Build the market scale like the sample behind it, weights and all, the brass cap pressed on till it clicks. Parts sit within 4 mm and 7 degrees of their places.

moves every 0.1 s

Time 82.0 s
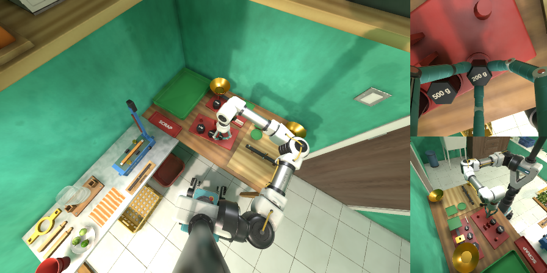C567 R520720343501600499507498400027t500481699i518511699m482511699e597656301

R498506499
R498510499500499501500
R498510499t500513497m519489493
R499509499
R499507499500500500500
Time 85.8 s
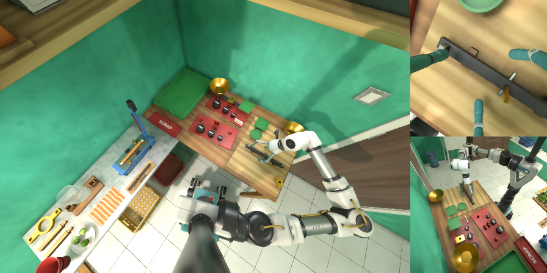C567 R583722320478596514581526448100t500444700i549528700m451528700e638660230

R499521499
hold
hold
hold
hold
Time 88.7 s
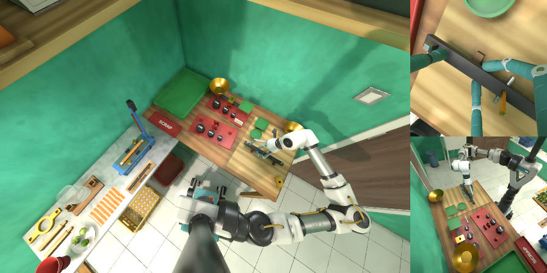C567 R578719323477596515581527448046t500443699i515504696m485504696e637660235

R449469533500498499500
R444475535
R442479537500497500500
R441482538500497499500e476495564
R441484538500497499500e472493562
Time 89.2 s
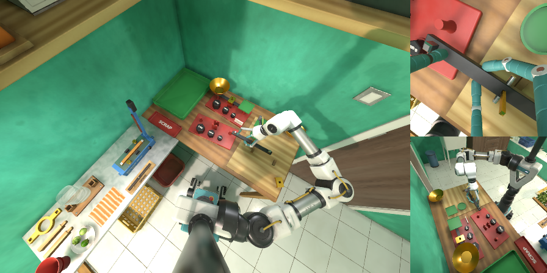C567 R556709337477596514583527451046t500443699i515504696m485504696e629658262

R441486538500497499500e467493561
R440488538500497499500e464494558
R440490538501497500500e460494555
R440491538501497500500
R440493538501497500500
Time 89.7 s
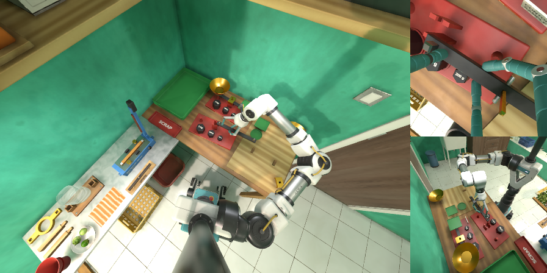C567 R532705353477596513585526454046t500443699i515504696m485504696e613655287

R440496538501497499500
R441499538
R443502537501498499500
R452507530
R463511523
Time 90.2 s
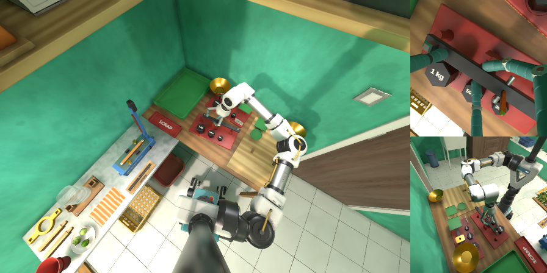C567 R508706368477597512587526457046t500443699i515504696m485504696e592654305

R478509512
R490504505
hold
hold
hold
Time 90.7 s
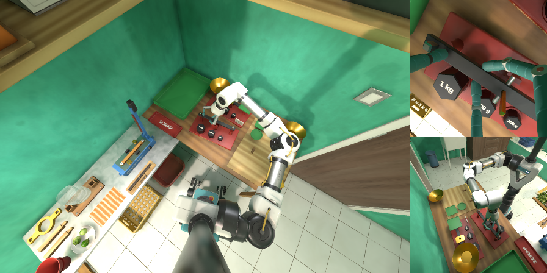C567 R503709372477596513587526458046t500443699i515504696m485504696e588655307

hold
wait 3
R498502499499499499500
R497506499
R497511499
R498512499
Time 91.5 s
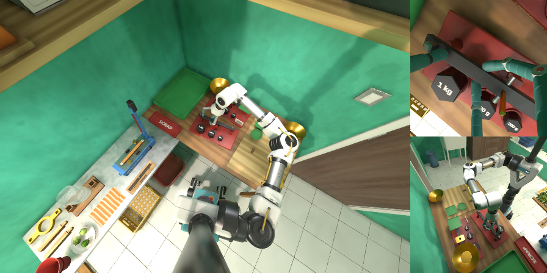C567 R503712372477597512587526458046t500443699i515504696m485504696e587656307

R499513498
R499512498
R499509499
R499506499
hold
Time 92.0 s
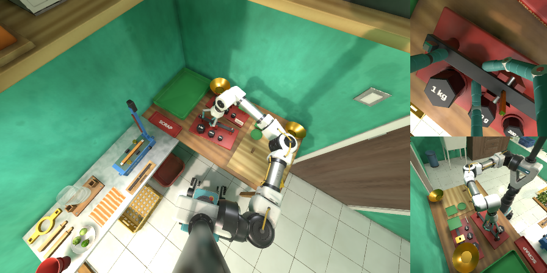C567 R503717372477597512587526458046t500443699i515504696m485504696e587659307

hold
R499499499
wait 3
Ri486497495m514497495
R499496499i495499499m505499499
R499483499t500499500i501500500m499500500
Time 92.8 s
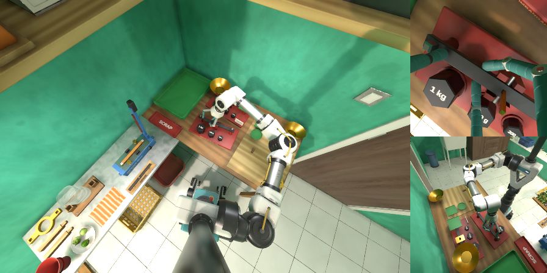C567 R503717372477597512587526458047t500443699i516504696m485505697e587659307

R499468499t500498500i501501500m499501500
R502449496t500497500i501501500m499501500
R506438492t500496500i506505501m494505501
R517438482500501499500t500491500i517513502m483512502
R528447471500503499500t500487500i526519503m474518503
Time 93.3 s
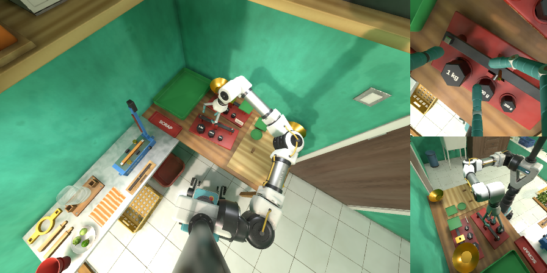C567 R506695368478597512587525458073t500434700i528514698m472514698e589649307

R541463459499507498500t500491500i525517502m475517502
R549479451498510498500t500498500
R553493447497514497500t500502500i507504500m493505500
R554501445497517497500t500504500i502502500e551501455
R554508446496518496500t500504500e549503452
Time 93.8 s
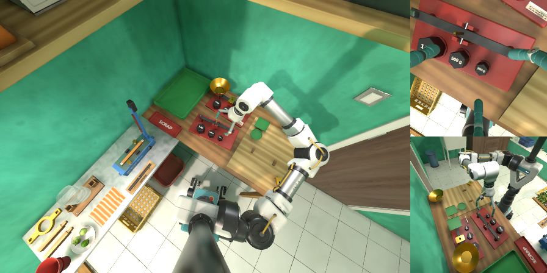C567 R528689349483598514579522442108t500431700i548528699m451528700e608645293

R554512446496519496500t500504500e545505450
R553515446495519496500t500504500e542506447
R553516446496519497500t500504500
R553517447495519497500t500504500
R553519447495519497500t500504500
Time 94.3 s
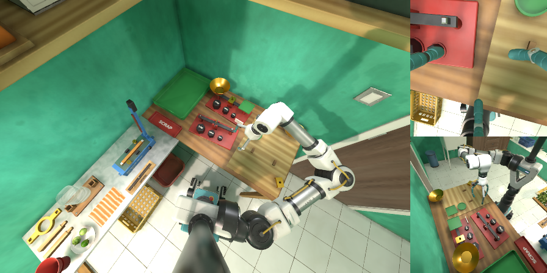C567 R552696327491599513560515422103t500438700i548528699m451528700e626648270

R552519448495519497500t500505500
R552520448495519497500t500505500
R552520448495520498500
R553521448495520498500
R553521448495519498500
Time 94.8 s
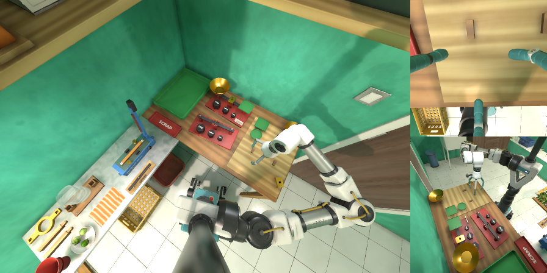C567 R575705305497600508536508407100t500443699i548528699m451528700e636652241

R553522448495519498500
R553522449495518498500
R553522449495518499500
R552522449496515499500
R551522450497512499500e483498421
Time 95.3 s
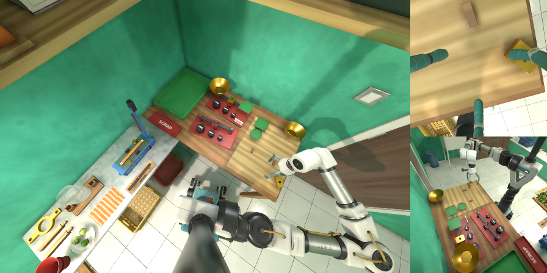C567 R598715284499600502512502401100t500443699i548528699m451528700e637654207

R545521455498508499500
R536520464498505499500
R522513477499503500500
R510507489
hold
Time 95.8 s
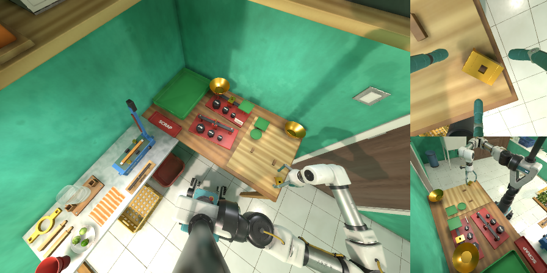C567 R611722273500600500505500400100t500443699i548528699m451528700e631653187

hold
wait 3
R499498500
R499498501
hold
hold
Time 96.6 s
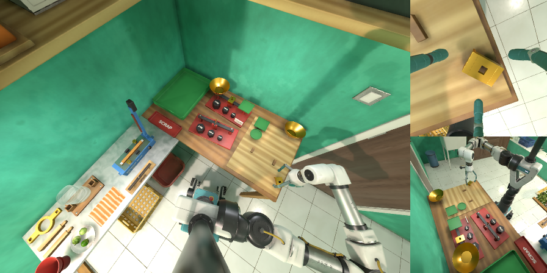C567 R611722274500600500505500400100t500443699i548528699m451528700e631653187

hold
hold
R498504499500500499500t500506500i495497500m505498500
R498510499500499499500t500511500i490494500m510495500
R498515499t500512500i489494500m510494500
R499515499t500512500i490494500m510494500
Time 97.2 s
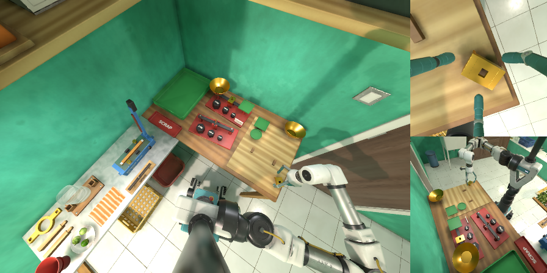C567 R611725273500600500506500400076t500455700i538522699m461522700e631653187

R499510499t500512500i490494500m510494500
R499505499t500512500i490494500m511494500
Rt500512500i490494500m511494500
Rt500512500i490494500m511494500
Rt500501500i499500500m502499500
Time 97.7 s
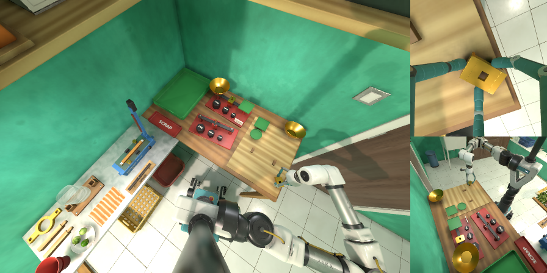C567 R611727273500600500506500400043t500473700i525514700m475515700e631653187

Rt500503498i494497498m506496497
Rt500508497i487493496m513492495
Rt500513496i483491494m518490494
Ri483491495m517492495
hold
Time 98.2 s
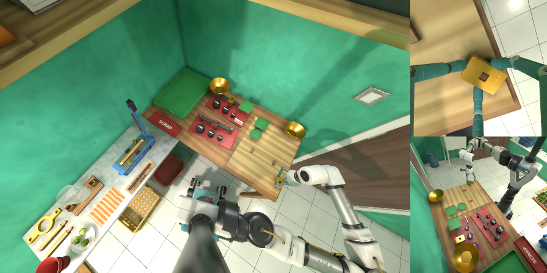C567 R611728273500600500506500400040t500475698i524513699m476513699e631653187

Rt500510498
Rm517492495
R497492501i484492495
R495482504
R487472512
R475466524500501500500
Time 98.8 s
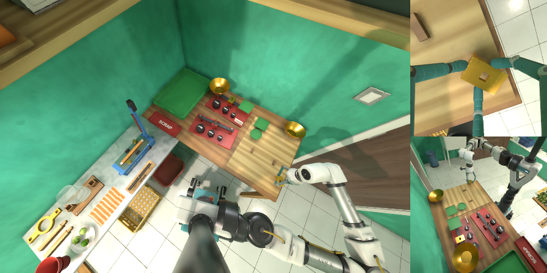C567 R610723275501600500506500400040t500476698i524513699m476513699e631653189

R464465535500502500500
R456467543499503500500t500509498i483493495m518493495
R452471547499505500500
R450474549499507500500e511499581
R449477549500508500500
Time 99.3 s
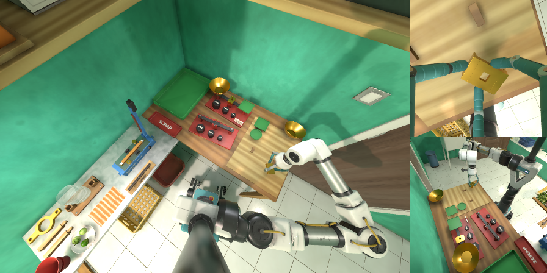C567 R590710294500600499499499400039t500476698i524513699m476514699e638654218

R449479549500509500500
R449480549500509500500
R449481550500510500500
R449482550500509500500t500508498i482494495
R448484550500509500500
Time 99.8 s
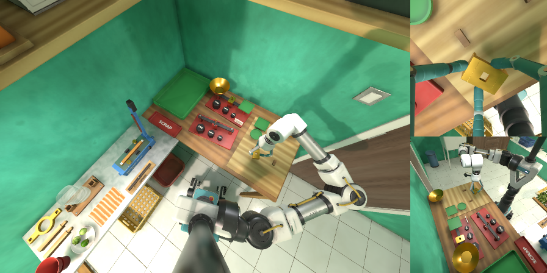C567 R569702314500600499486499401039t500476698i524513699m476514699e633651254

R448485550500509500500e470490568
R448485550500510500500e467485562
R448486550500510500500e464477556
R449487550501510500500e461477552
R449488550501509500500i482494495m519494495e459483549
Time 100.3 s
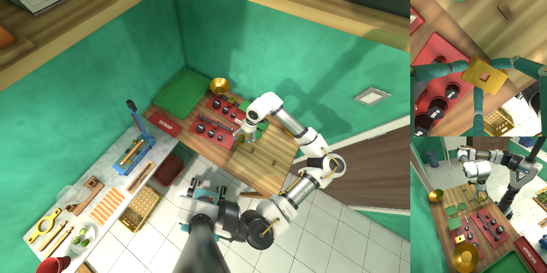C567 R548697335500600498472498404039t500476698i524513699m476514699e618644281

R448489550501509501500e455488548
R448490550500509501500e451489546
R448491550500509500500e448491543
R448492551501508500500
R448494551501507500500
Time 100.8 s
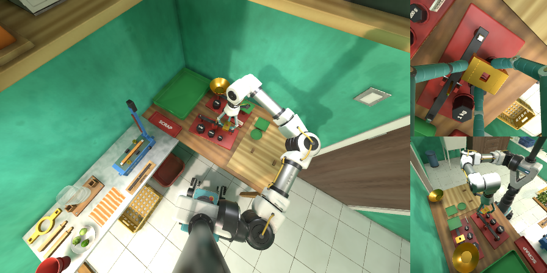C567 R527694356500600497460497408039t500476698i524514699m476514699e596639301

R453499546
R460505538
R472507526501501500500
R485505514i481494495
hold
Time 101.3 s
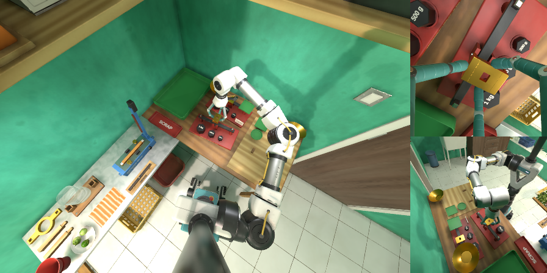C567 R514696369499600497457497410040t500476698i524514699m476514699e578639310

hold
hold
R499499499501500500500
R498499499
Rt500506498i480494494m520494494
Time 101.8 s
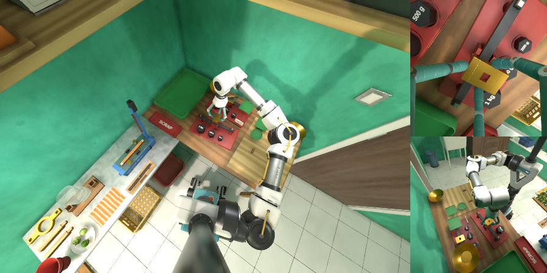C567 R514696369499600498457498410040t500477698i524514699m476514699e578639310

R498499499
R498504498
R498510498
R498517498
R499521499
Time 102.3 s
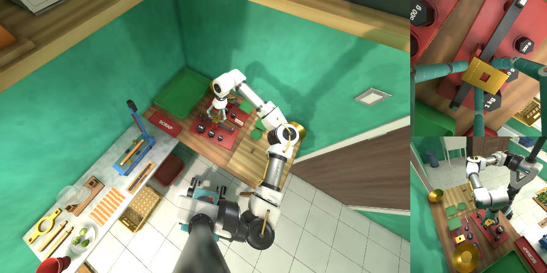C567 R513700369499600498457498410040t500477698i524514699m476514699e578640310

R499523499t500506499i481494495m519495495
R499523499
R498521499
R498518499i480494494m520494494
R499514499
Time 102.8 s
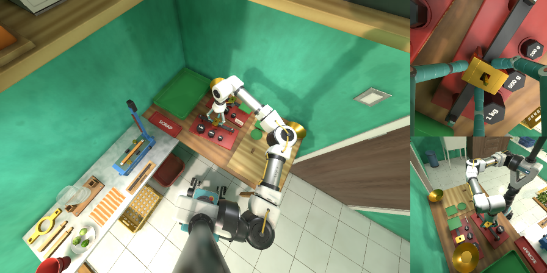C567 R513710369499600498457498410040t500477698i524514699m476514699e579645310

R499511499t500505499
Ri480495494m519495495
hold
Ri481495495
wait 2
Rt500503500i490498498m510497498
R499500499t500501500i499500500m500500501
R499499499t500499500i501500500m499501500
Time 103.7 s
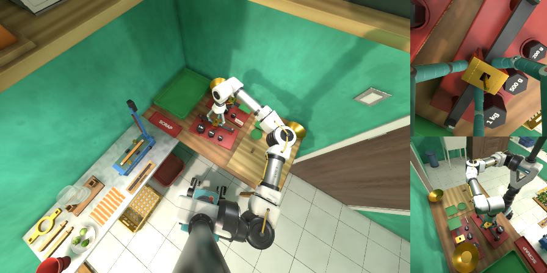C567 R513712369499600498457498410042t500476698i525514699m475514700e580647311

R499497499t500498500i501501500m499501500
R498493498501501499500t500498500i501501500m499501500
R498488498502501499500t500497500i502502500m498502500
R496486494
R495488491t500498500
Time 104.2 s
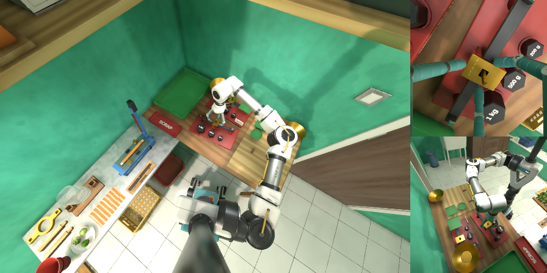C567 R513708368500600500457500410049t500472698i528516699m473517699e580645310

R496492491t500497500m499500500
Rt500497501
Rt500497501
hold
Rt500499500
Ri501500501
Rt500505501i496498501m504497501
Rt500505501
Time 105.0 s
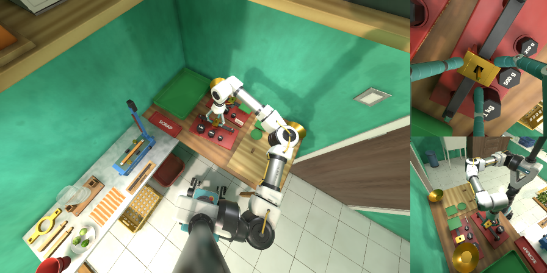C567 R513707367500600500456500410050t500469700i528516700m473516700e580644310

Rt500505500i495497500m505497500
Rt500507500i495497500m506497500
Ri495497500m506497500
Rt500506500i495497500m506497500
Rt500505499i495497499m504497499
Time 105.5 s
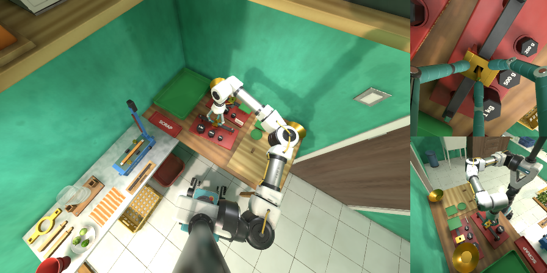C567 R513707367500600500456500410030t500479700i519511700m482511700e580644310

Ri496498500
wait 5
R498499499
hold
hold
R499500499
R499502499
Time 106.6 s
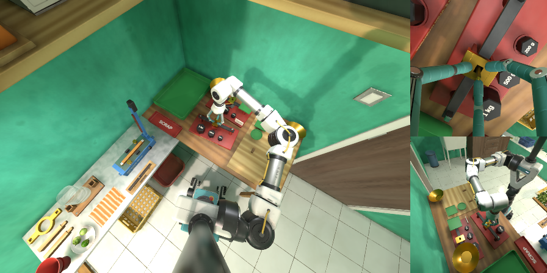C567 R512707367500600500456500410023t500482699i515509700m484509699e580644310

R499505499
R499507499
R499509499
R499512500m501500500
R499512500t500500501m502501501
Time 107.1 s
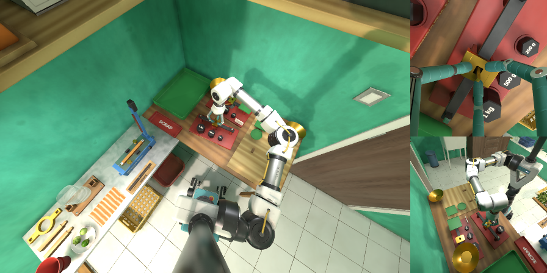C567 R513708367500600500456500410023t500482699i515509699m484509699e581645311

Rm503500501
hold
Rm502500501
Rt500500501
hold
R499507499t500499500m501500500
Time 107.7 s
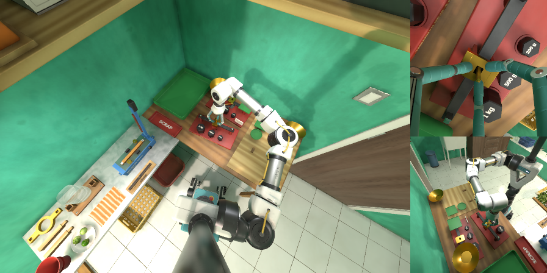C567 R512709368500600501456500410023t500483700i515509699m484509699e580645312

R499499499t500499500m500499500
R499488499i501500500m499500500
R499475499t500498500i502501500m498501500
R502462498500499500500t500495500i504502500m496503500
R507456496t500490500i509505500m492505500
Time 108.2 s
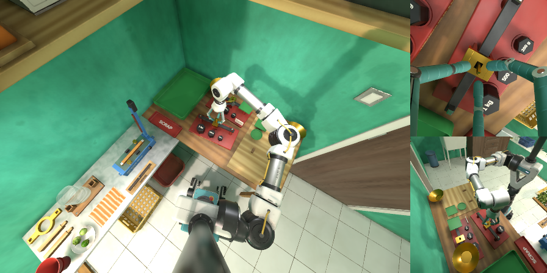C567 R513701367500600500457500410030t500478699i518510699m481511699e580642310

R520461493500495500500t500486500i512507500m488507500
R536472490500490500500t500484500i515509500m486508500
R551488486500483500500t500484500i515509500m485509500
R561501484500478500500t500484500i515509500m485509500
R566511483500474500500t500484500i515509500m485509500
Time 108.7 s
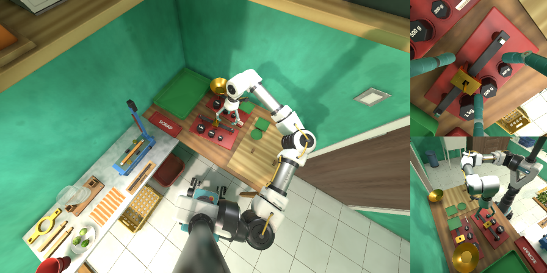C567 R532693363500600500476500403084t500452700i542524699m458524699e592638303

R567516483500473500500t500488500i511506500m489507500
R567520482500472499500
R566523482500472499500m498501500
R565525483500472499500
R565526483499472499500
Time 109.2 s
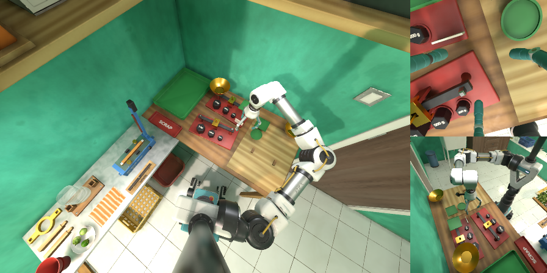C567 R560702356500600501516501401102t500443700i550529699m450529699e612645288

R564528483499473499500
R562530484500475500500e530513461
R553533486500480500500e525514465
R538534490500487500500
R522529493500493499500
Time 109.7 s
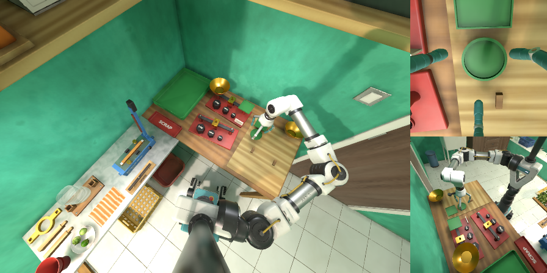C567 R582716351500600500544500410102t500443700i550529699m450529699e623651274

R509517497
hold
hold
R498500499500500500500
hold
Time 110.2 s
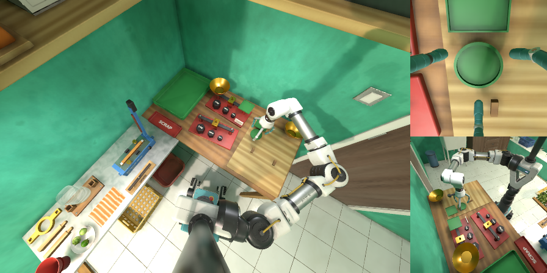C567 R584719351500600500546500411102t500443700i550529699m450529699e624653272

R499500499t500503500i497499500m502499500
R500504500t500505500i495498500m504497500
R500510501t500505500m504497500
R500515501t500505500i496497500m504498500
R499517501t500505500i496497500m505498500
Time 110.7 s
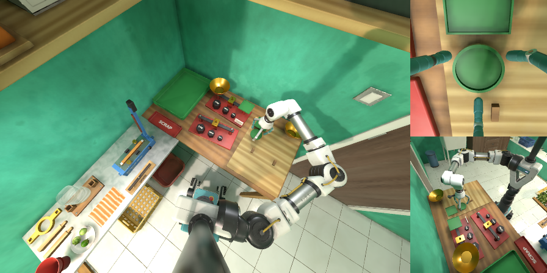C567 R584723351500600500546500411089t500450700i544526699m455526699e624654272

R499512500t500505500i496497500m505498500
Rt500505500i496498500m504497500
R499501500500500500500t500505500i496498500m504497500
Rt500505500i496498500m504497500
R499499499t500501500i499500500m501500500
Rt500505499i493495499m507496499
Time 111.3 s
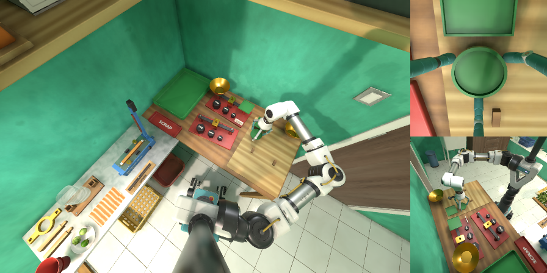C567 R584726351500600500546500411079t500455700i540524699m460524700e624656272

Rt500511498i486491498m515492498
Rt500515498i481489497m519489497
Rt500514498
Ri481489497
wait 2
R499486500
R496473500
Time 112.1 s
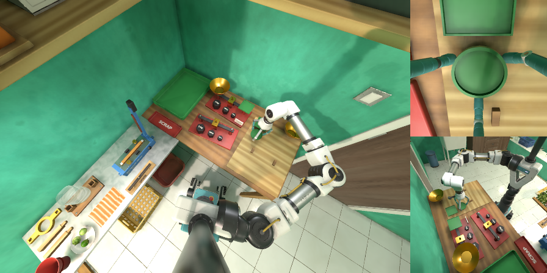C567 R584724351500600500546500411076t500457699i539523699m461523699e624655272

R486457504
R473449506
R458448512
R448453515500499500500
R440461517500498500500
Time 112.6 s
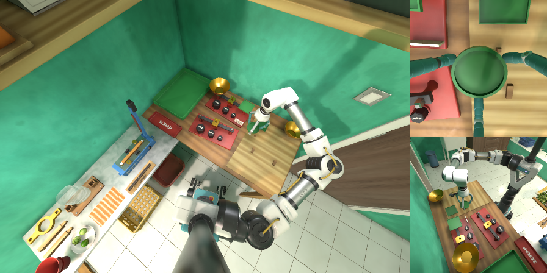C567 R570705355500600500546500411076t500457699i539523699m461523699e619648280

R436466519500498500500
R433471519500497500500e460482541
R432474520500497500500
R431477520500497500500
R431479520500498500500
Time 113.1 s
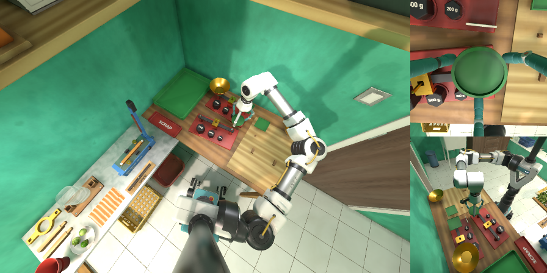C567 R543693363500600499550499413076t500457699i539523699m461523699e601640296

R430483520500497500500
R430486520501497500500
R429489521501497500500
R429492521501497500500
R429496521
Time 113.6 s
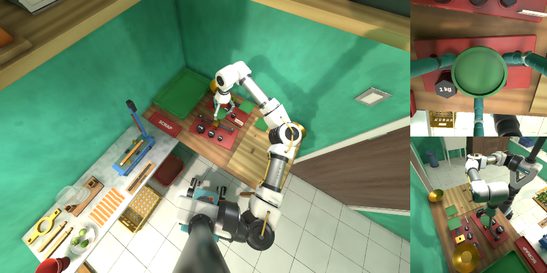C567 R514689372500600499553499415076t500457699i539523699m461523699e577636309

R429501520501497500500
R431509520
R436517518501498500500
R450526514
R466530509
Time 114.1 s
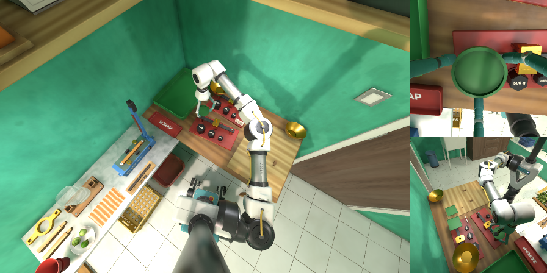C567 R489695379500600499556499417076t500457699i539523699m461523699e551637316

R483523504
hold
hold
hold
hold
R499499499
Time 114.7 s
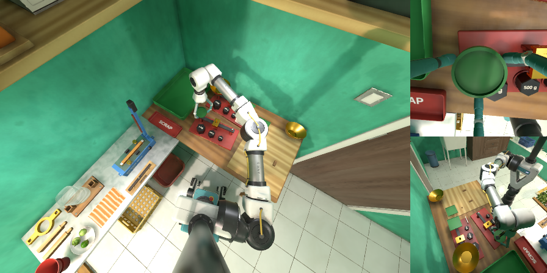C567 R486700380500600500556500417076t500457699i539523699m461523699e548640316

R499501498500499500500
R499504498
R499506498
R499506498
R499506499
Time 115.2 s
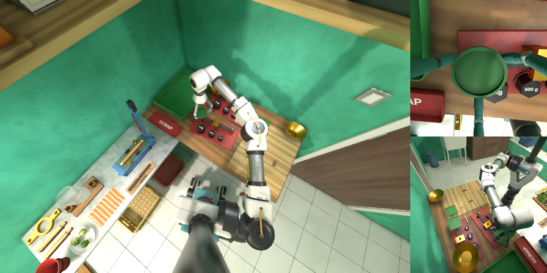C567 R486702379500600500556500417076t500457699i539523699m461523699e548641317

R499506499
R499506499
R499506499
R499506499
R499506499
